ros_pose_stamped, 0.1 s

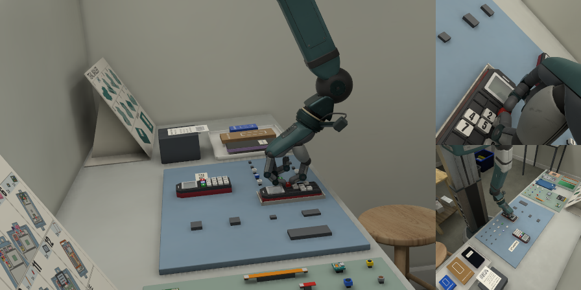R 414 37 830, 0 -1 -100, 100 8 0, 0, tips 18 34 107, 19 54 109, 6 44 63. Camera 462 1191 1249, 8 -96 -26, -99 -5 -9
pose: {position: {x: 0.4141, y: 0.0372, z: 0.8303}, orientation: {x: 0.679, y: 0.734, z: -0.003, w: 0.005}}
gripper: {position: 0.0005}
thumb: {thumb_x: 0.0179, thumb_y: 0.0339, thumb_z: 0.1067}
index: {index_x: 0.0186, index_y: 0.0544, index_z: 0.1087}
middle: {middle_x: 0.0064, middle_y: 0.0444, middle_z: 0.0627}

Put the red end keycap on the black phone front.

pose: {position: {x: 0.4141, y: 0.0373, z: 0.8302}, orientation: {x: 0.680, y: 0.733, z: -0.003, w: 0.005}}
gripper: {position: 0.0022}
thumb: {thumb_x: 0.0180, thumb_y: 0.0314, thumb_z: 0.1067}
index: {index_x: 0.0182, index_y: 0.0564, index_z: 0.1087}
middle: {middle_x: 0.0064, middle_y: 0.0444, middle_z: 0.0626}
